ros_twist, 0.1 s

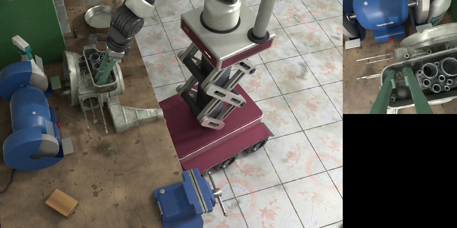R 620 111 204, 41 -10 -91, -23 -97 1, 13. Camera 866 943 1244, -31 -47 -83, -86 51 3

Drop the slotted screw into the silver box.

twist: {linear: {x: -0.003, y: 0.009, z: 0.000}, angular: {x: 0.03, y: 0.00, z: 0.00}}
gripper: {position: 0.023}
